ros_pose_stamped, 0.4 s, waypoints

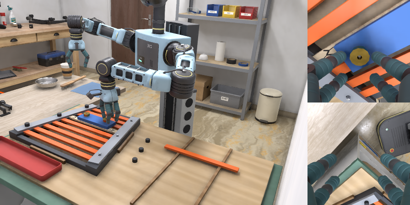R 400 -241 198, 0 0 -100, -94 34 0, 60, tips 19 -38 131, 19 38 131, -19 37 131, -19 -38 131. L 433 206 77, -4 1 -100, -11 -99 0, 34, tips 19 25 131, 19 -25 131, -19 -25 131, -19 25 131. Base. Camera 903 1178 587, -54 -75 -38, -82 57 4
right_pose: {position: {x: 0.4002, y: -0.2405, z: 0.1981}, orientation: {x: -0.575, y: 0.818, z: 0.000, w: 0.001}}
right_gripper: {position: 0.0599}
right_thumb: {thumb_x: 0.0188, thumb_y: -0.0382, thumb_z: 0.1315}
right_index: {index_x: 0.0186, index_y: 0.0378, index_z: 0.1309}
right_middle: {middle_x: -0.0186, middle_y: 0.0374, middle_z: 0.1314}
right_ring: {ring_x: -0.0186, ring_y: -0.0377, ring_z: 0.1313}
left_pose: {position: {x: 0.4334, y: 0.2056, z: 0.0771}, orientation: {x: -0.998, y: 0.056, z: 0.019, w: 0.002}}
left_gripper: {position: 0.0341}
left_thumb: {thumb_x: 0.0186, thumb_y: 0.0251, thumb_z: 0.1307}
left_index: {index_x: 0.0186, index_y: -0.0252, index_z: 0.1312}
left_middle: {middle_x: -0.0186, middle_y: -0.0251, middle_z: 0.1310}
left_ring: {ring_x: -0.0186, ring_y: 0.0248, ring_z: 0.1313}
base: {forward: 0.0000, left: 0.0000, turn_left: 0.000}

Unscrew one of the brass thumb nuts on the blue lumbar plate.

right_pose: {position: {x: 0.4002, y: -0.2407, z: 0.1981}, orientation: {x: -0.575, y: 0.818, z: 0.000, w: 0.001}}
right_thumb: {thumb_x: 0.0188, thumb_y: -0.0384, thumb_z: 0.1315}
right_index: {index_x: 0.0186, index_y: 0.0376, index_z: 0.1316}
right_middle: {middle_x: -0.0186, middle_y: 0.0378, middle_z: 0.1314}
right_ring: {ring_x: -0.0186, ring_y: -0.0380, ring_z: 0.1313}
left_pose: {position: {x: 0.4434, y: 0.2199, z: 0.0763}, orientation: {x: -0.843, y: 0.537, z: 0.008, w: 0.006}}
left_gripper: {position: 0.0337}
left_thumb: {thumb_x: 0.0186, thumb_y: 0.0250, thumb_z: 0.1308}
left_index: {index_x: 0.0186, index_y: -0.0253, index_z: 0.1315}
left_middle: {middle_x: -0.0186, middle_y: -0.0248, middle_z: 0.1312}
left_ring: {ring_x: -0.0186, ring_y: 0.0246, ring_z: 0.1313}
